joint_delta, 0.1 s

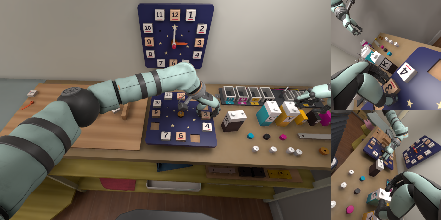R joints 75 98 -80 92 158 -66 -55, 467 -413 153, 0 0 -100, 41 91 0, 13, tips 14 22 91, 15 57 91, 5 37 62. L joints 80 16 -67 67 107 -63 -16, 502 -130 61, 1 -2 -100, 1 100 -2, 31, tips 13 -17 104, 18 -60 105, 3 -61 105. Torso joints 224. Base. Head 3 44. Camera 151 2 540, 61 4 -79, 5 -100 -1

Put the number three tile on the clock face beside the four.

R500500500500500500500501t500500500i500500500m500500500 L500500500500500500500506t500504500i500497500m500497500 B500500500 E500500
